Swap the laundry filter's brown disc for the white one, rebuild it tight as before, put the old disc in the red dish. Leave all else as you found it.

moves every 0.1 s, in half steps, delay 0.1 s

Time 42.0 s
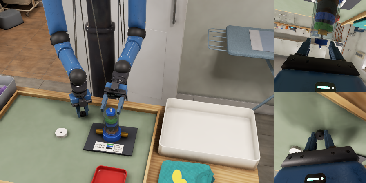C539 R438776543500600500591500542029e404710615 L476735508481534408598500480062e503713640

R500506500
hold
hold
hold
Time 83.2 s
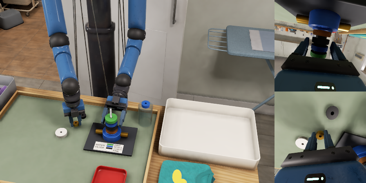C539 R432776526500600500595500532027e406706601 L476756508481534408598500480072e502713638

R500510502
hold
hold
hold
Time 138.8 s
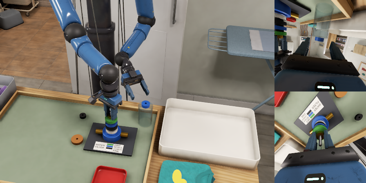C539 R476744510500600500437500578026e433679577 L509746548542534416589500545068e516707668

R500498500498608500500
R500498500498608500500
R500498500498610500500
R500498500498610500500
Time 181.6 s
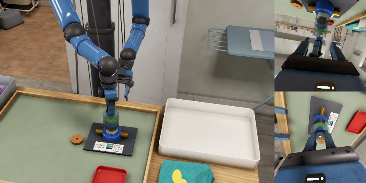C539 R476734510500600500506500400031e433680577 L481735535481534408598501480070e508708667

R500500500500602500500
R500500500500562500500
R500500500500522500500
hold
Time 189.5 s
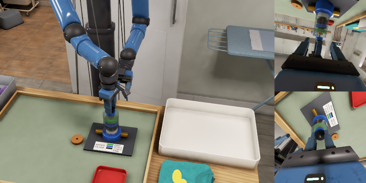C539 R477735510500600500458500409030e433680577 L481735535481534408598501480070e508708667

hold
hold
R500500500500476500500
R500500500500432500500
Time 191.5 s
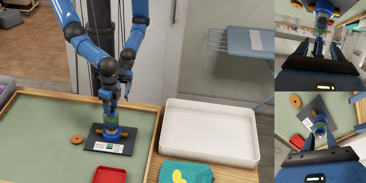C539 R477735510500600500534500594041e433680577 L481735535481534408598501480070e508708667

R500498500500392500500
R500498500500394500500
R500500500500394500500
R500500500500392500500
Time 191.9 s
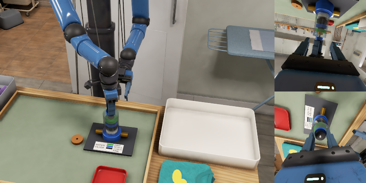C539 R477735510500600500455500589041e433680577 L481735535481534408598501480070e508708667

R500500502500392500500
R500498500500392500500
R500500500500392500500
R500500500500394500500
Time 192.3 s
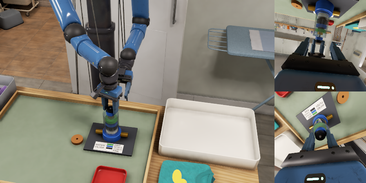C539 R477735510500600500404500527041e433680577 L481735535481534408598501480070e508708667

R500500502500418500500
R500498500500460500500
hold
hold
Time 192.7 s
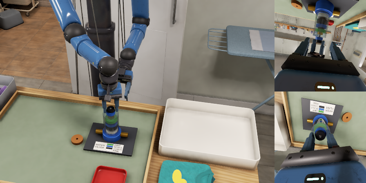C539 R477735510500600500402500479041e433680577 L481735535481534408598501480070e508708667

hold
R500500502500500500460
hold
hold
hold
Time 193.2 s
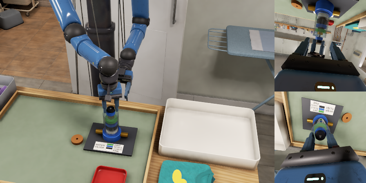C539 R477735510500600500402500479041e433680577 L481735535481534408598501480070e508708667

hold
hold
R500500500500524500500
R500500500500568500500
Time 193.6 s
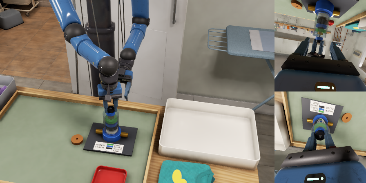C539 R476735510500600500402500481030e433680577 L481735535481534408598501480070e508708667

R500500500500596500500
R500500500500604500500
R500500500500606500500
R500500500500606500500
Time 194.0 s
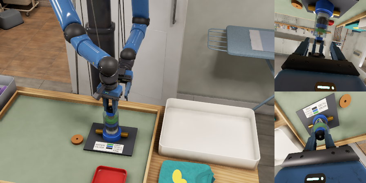C539 R477735510500600500414500550030e433680577 L481735535481534408598501480070e508708667

R500500500500604500500
R500500500500604500500
R500500500500606500500
R500500500500606500500
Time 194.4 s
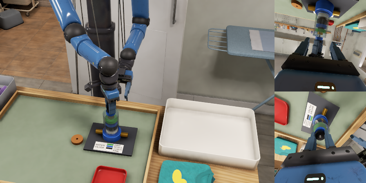C539 R477735510500600500476500597030e433680577 L481735535481534408598501480070e508708667

R500500500500606500500
R500500500500606500500
R500500500500604500500
R500500500500604500500
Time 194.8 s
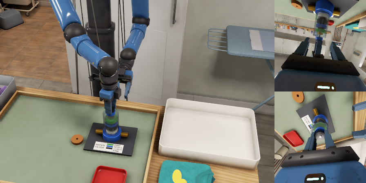C539 R477735510500600500554500584030e433680577 L481735535481534408598501480070e508708667

R500500500500606500500
R500500500500606500500
R500500500500604500500
R500500500500606500500
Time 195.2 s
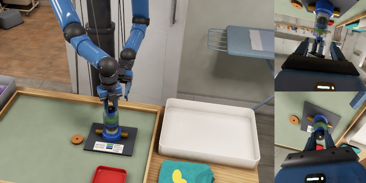C539 R477735510500600500598500520030e433680577 L481735535481534408598501480070e508708667

R500500500500606500500
R500500500500604500500
R500500500500604500500
R500500500500606500500
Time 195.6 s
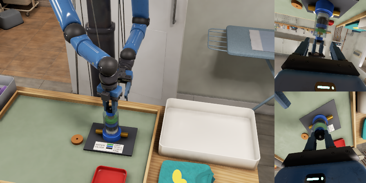C539 R476735510500600500582500443030e433680577 L481735535481534408598501480070e508708667

R500500500500606500500
R500500500500606500500
R500500500500604500500
R500500500500606500500
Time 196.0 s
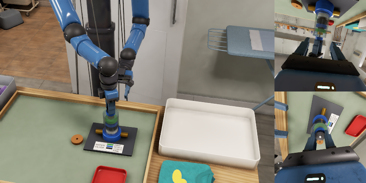C539 R476735510500600500516500401030e433680577 L481735535481534408598501480070e508708667

R500500500500584500500
R500500500500542500500
R500500500500514500500
hold
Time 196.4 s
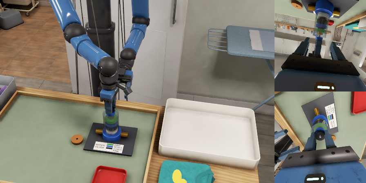C539 R477735510500600500470500405031e433680577 L481735535481534408598501480070e508708667

hold
R500500500500502500539
hold
hold
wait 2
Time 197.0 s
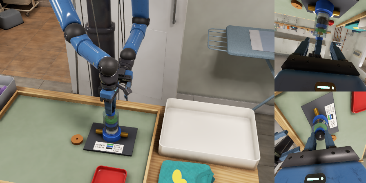C539 R477735510500600500469500405042e433680577 L481735535481534408598501480070e508708667

hold
hold
hold
R500488502
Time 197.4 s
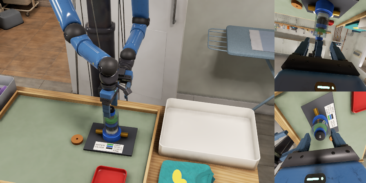C539 R477735510500600500469500405070e433680577 L481735535481534408598501480070e508708667

R500472500
R498460500500490504500
R494456500502472508500
R484464500502458514500
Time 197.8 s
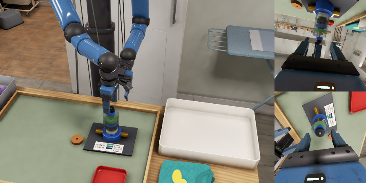C539 R476728510497600500479500402070e434678576 L481735535481534408598501480070e508708667

R468480500502448518500
R452500499500442520500
R438518497498438520500
R426530493494430522500
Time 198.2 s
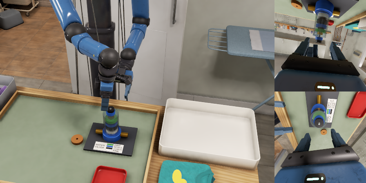C539 R466727509484599496522499402070e432681578 L482735535481534408598501480070e508708667

R416538491490418524500
R414546491486410524500
R418550489482410522500
R424554489478410520500
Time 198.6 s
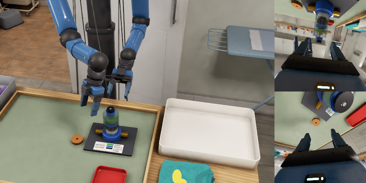C539 R448737507478593471577499436070e421697591 L481735535481534408598501480070e508708667

R432556489474408516500
R446560489472408510500
R464566488472412504500
R482568490474418500500
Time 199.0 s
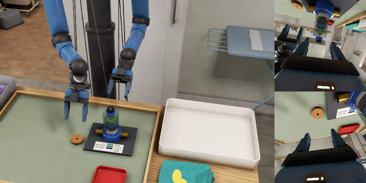C539 R436750505501583444600499500070e405709611 L481735535481534408598501480070e508708667

R498566492478426496500
R508562492480434494500
R512550492484448494500
R510538496488462494500
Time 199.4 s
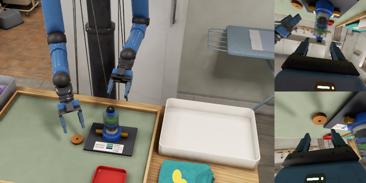C539 R436764503533573440588500548070e399711616 L481735535481534408598501480070e508708667

R506522498494478496500
R502508500498492498500
hold
hold
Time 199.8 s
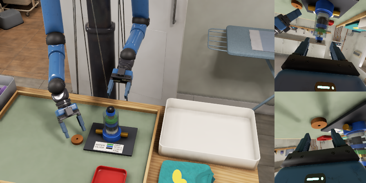C539 R437766503540571442582500557070e399711614 L481735535481534408598501480070e508708667

hold
hold
R506508492500498500500
R512518486
R510526488
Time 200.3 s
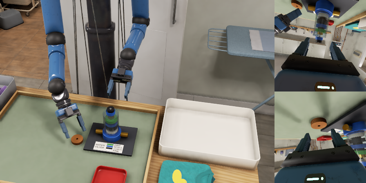C539 R438768502540571442582500557070e399710612 L481735535481534408598501480070e508708667

R504532494
R500528498
R500520502
hold
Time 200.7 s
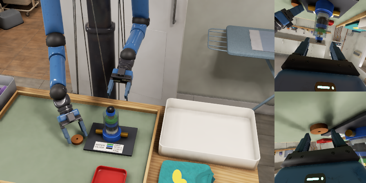C539 R439774500540571442582500557070e400709609 L482735535481534408598501480070e508708667

R500502500
R500500500
hold
hold
R500500500500500500460
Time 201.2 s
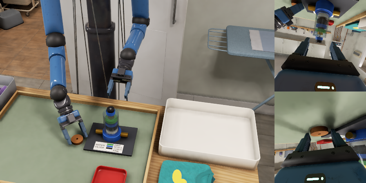C539 R439775500540571442582500557070e400709609 L481735535481534408598501480070e508708667

R500500500500500500460
R500498500500500500460
R500498500500500500460
R500500500500500500460
R500500500500500500490
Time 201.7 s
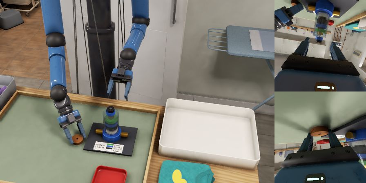C539 R439775500540571442582500557052e400709609 L481735535481534408598501480070e508708667

R500498500500500500490
R498488500500504500490
R498474500500508500500
R496456500500514500500
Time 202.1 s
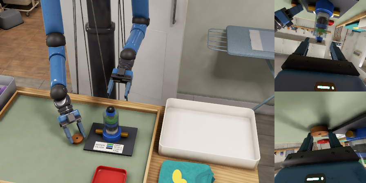C539 R439772500539571441584500555052e400709611 L481735535481534408598501480070e508708667

R492442498500520500500
R478428494500526500500
R464422490500532500500
R444428481500534500500
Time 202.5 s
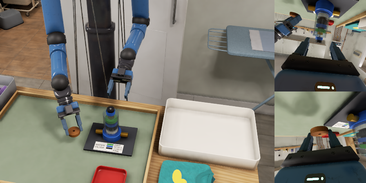C539 R434757499526571435593500537052e399711615 L481735535481534408598501480070e508708667

R426438475500534500500
R414448473500534500500
R406454473498534500500
R404456473498532500500
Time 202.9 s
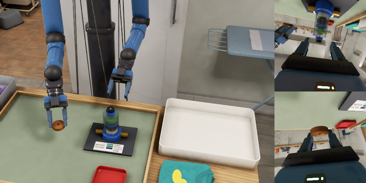C539 R415745494509571430599500512052e398710614 L481735535481534408598501480070e508708667

R406458475500532500500
R406458475500534502500
R406458475500532502500
R406456475500532500500
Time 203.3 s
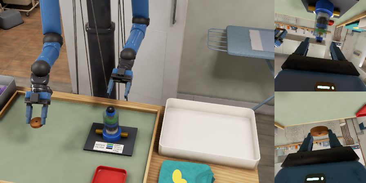C539 R394735488491571430599500488052e396709608 L481735535481534408598501480070e508708667

R406456475500534500500
R410460477500532500500
R416462479500528500500
R430468481500524502500
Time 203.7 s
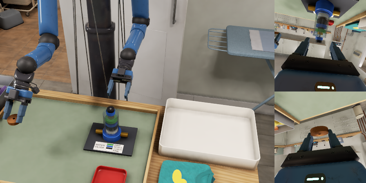C539 R374726483475571434593499464052e393705599 L481735535481534408598501480070e508708667

R444474485500520502500
R460482492500514500500
R474488496500510500500
R490492498
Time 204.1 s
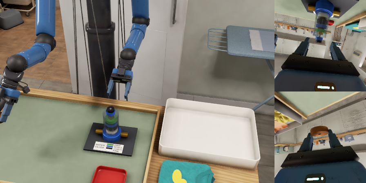C539 R364722481467571437589500454052e391703594 L481735535481534408598501480070e508708667

hold
hold
R500500500
B500501500
B502507500
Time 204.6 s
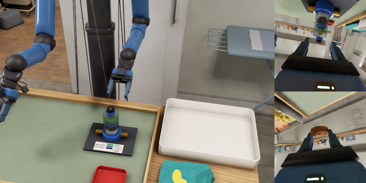C539 R364722481467571437588500453052e391703594 L482735535481534408598501480070e508708667

B506517500
B511529500
B514540501
B517549501
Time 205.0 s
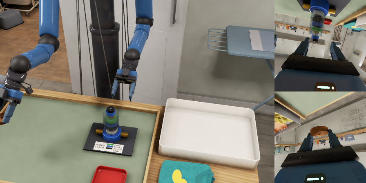C539 R374722477468571437588499453052e402703590 L492735531481534408598500480070e520708663

B519555500
B520558500
B520558500
B520556500
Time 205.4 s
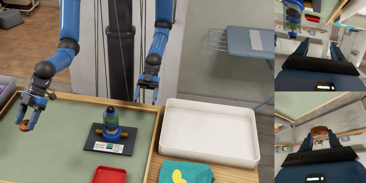C539 R402722468467571437588500453052e428703581 L520736522481534408598501480070e546708654

B518551500
B515544501
B512535501
B509525500
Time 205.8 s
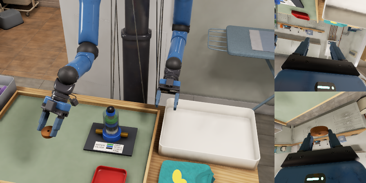C539 R423722461467571437589500454052e449703575 L541736515481534408598501480070e566708648

B505513500
hold
hold
L492498502500500498500 B500500499
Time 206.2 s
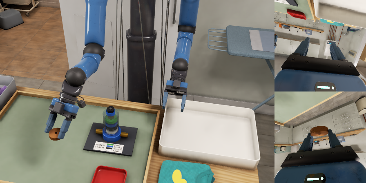C539 R426722460467571437589500454052e452703573 L543736514481534408598501480070e569708647

B501503500
B501505500
L510502498 B502506500
L506500500 B502506500
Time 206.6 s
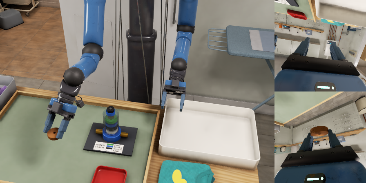C539 R427722460467571437589500454052e453703573 L544736514481534408598500480070e571708646

B502506500
B502506500
B503507500
B503507500
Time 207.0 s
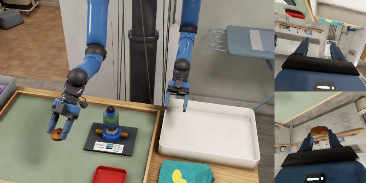C539 R430722459467571437589500454052e456703572 L547735513481534408598500480070e574708645

B503508500
B503509500
B503510500
B503510500
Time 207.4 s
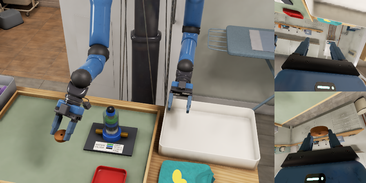C539 R434722457467571437589500454052e460703571 L551736512481535408598500480070e577708644

B503509500
B503509500
B503510500
B504510500
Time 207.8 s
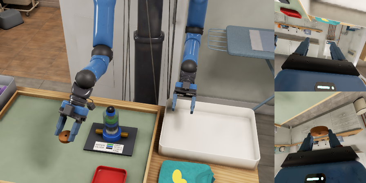C539 R438722456467571437589500454052e464703569 L555735510481534408598500480070e582708643

B504510500
B504510500
B503510500
B503509500
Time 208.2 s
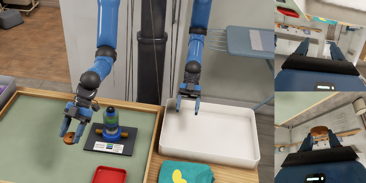C539 R443722454467571437589500454052e469703568 L560736509481535408598500480070e586708641

B503509500
B503508500
B503508501
B503507501
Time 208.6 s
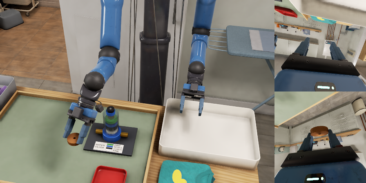C539 R447722453467571437589500454052e473703566 L564735508481534408598500480070e590708640

B502507500
B502506499
B502506500
B502505500
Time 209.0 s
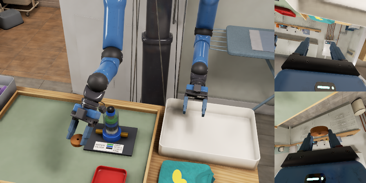C539 R450722452467571437589500454052e476703565 L567735507481534408598500480070e593708639

B501504500
B501503500
hold
B501501500
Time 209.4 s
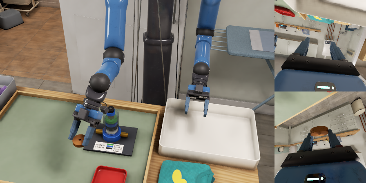C539 R451722452467571437589500454052e477703565 L568736506481534408598500480070e594708638

hold
hold
hold
hold
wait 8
